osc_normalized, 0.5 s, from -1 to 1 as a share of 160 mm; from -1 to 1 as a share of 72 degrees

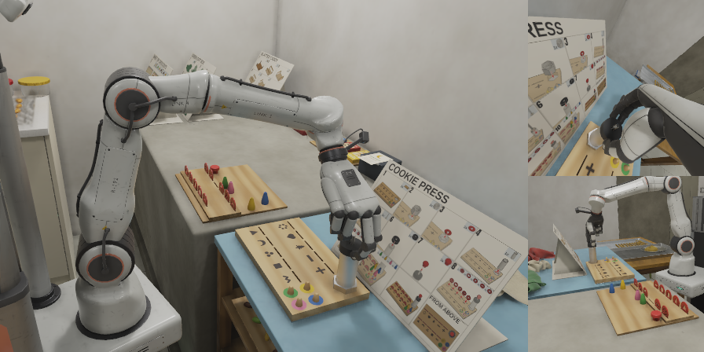R 503 -329 971, 3 1 -100, -25 -97 -2, 47, tips 23 32 177, 34 101 178, 9 99 178, -15 61 79, -31 59 72. Base. Camera -196 -792 1520, 60 67 -44, 76 -65 6

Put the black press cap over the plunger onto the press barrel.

[0.010, 0.017, -0.003, 0.001, 0.005, -0.656, 0.53, 0.000, 0.000, 0.000, 0.000, 0.000, 0.000, 0.000, 0.000, 0.000, 0.000, 0.000, 0.000, 0.000, 0.000, 0.000, 0.000, 0.000, 0.000]
